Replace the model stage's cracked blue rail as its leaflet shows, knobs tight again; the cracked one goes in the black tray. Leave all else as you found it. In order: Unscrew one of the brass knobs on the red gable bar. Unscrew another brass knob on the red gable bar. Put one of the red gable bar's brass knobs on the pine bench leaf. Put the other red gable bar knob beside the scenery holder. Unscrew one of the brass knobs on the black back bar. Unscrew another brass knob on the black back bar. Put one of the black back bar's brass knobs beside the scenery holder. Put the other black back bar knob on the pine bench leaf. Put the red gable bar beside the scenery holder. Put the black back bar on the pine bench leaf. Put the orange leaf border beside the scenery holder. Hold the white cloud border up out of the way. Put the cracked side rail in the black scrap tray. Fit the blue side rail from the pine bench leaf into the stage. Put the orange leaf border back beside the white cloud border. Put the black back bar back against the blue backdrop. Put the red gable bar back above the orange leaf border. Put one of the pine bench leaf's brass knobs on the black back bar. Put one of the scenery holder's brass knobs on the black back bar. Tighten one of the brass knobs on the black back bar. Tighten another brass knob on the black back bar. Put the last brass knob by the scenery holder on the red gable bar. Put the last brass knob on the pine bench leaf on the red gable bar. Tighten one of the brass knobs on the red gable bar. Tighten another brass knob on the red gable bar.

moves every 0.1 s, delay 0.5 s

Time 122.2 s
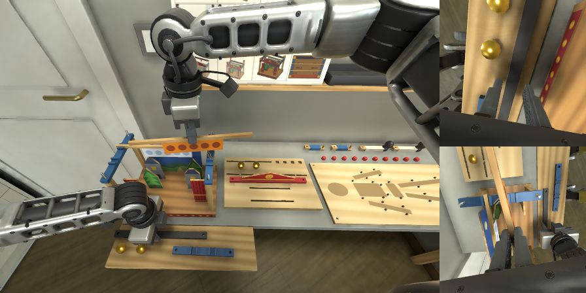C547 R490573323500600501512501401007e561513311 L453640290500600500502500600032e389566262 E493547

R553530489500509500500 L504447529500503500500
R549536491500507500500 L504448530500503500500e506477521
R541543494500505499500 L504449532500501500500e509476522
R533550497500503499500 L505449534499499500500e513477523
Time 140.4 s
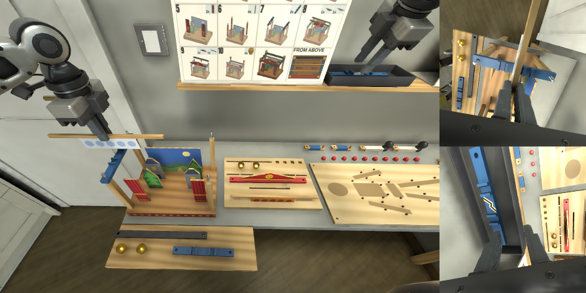C547 R592550364500596528502528404034e614519282 L426577329501600500502500600007e386538271 E493547

R459527462497500500500
R460529463496501501500
R460529465496502501500
R461530466496504500500
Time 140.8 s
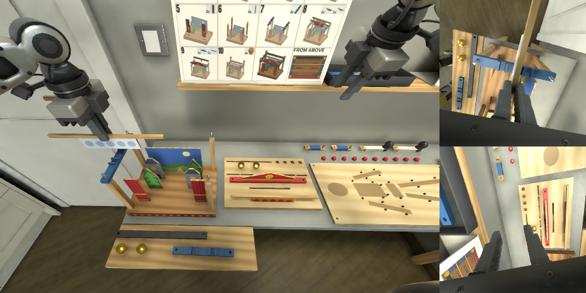C547 R574560347499597524506524403034e618522278 L426577329500600500502500600007e386538271 E493547

R461531467496504500500
R461532467496504501500
R462533468497505501500e475507527
R461533469497505501500
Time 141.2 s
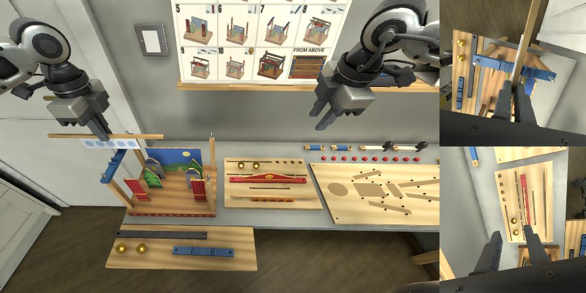C547 R557572331499598520505520402034e616524280 L426577329500600500502500600007e386538271 E493547

R461533469497503500500
R461533470496502500500
R461534471496502501500
R461534471497501501500
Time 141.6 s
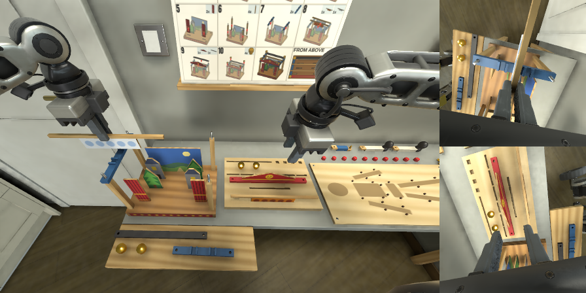C547 R539586316500599514499514401034e607527291 L426577329500600500502500600007e386538271 E493547

R461534471497500501500
R460534473497499501500e453526513
R461535473497499501500
R462536474497499500500
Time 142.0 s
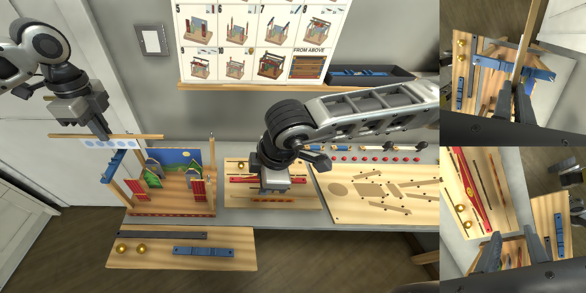C547 R524599304501600510494510401034e595532301 L426578329500600500502500600007e386538271 E493547

R464537476497499500500
R469538479498499501500
R476536483499499501500
R486530490499499501500
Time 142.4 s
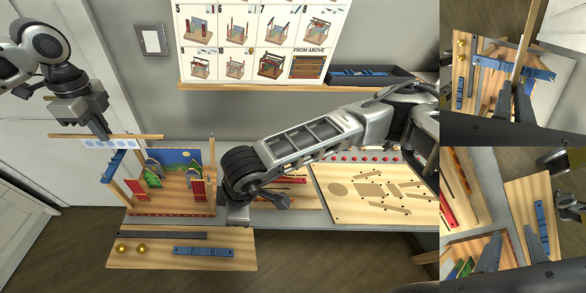C547 R505616290500600505494505400034e569547310 L426577329500600500502500600007e386538271 E493547

R493520496
R498510499
hold
hold
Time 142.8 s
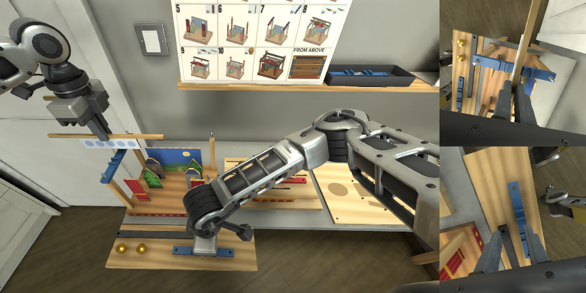C547 R490633280501600500495501400034e553561307 L426577329500600500502500600007e386538271 E493547

hold
R500507501
R500514501
R500516500
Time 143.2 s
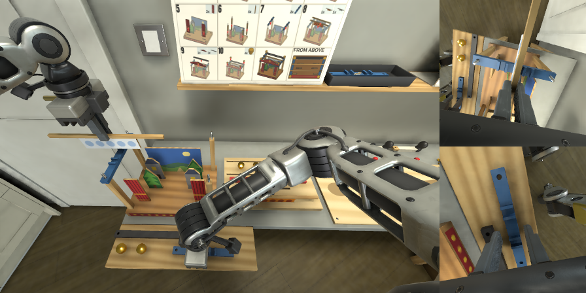C547 R487641278500600500496500400034e551564305 L426577329500600500502500600007e386538271 E493547

R501514500
R500509500
R500504500
hold
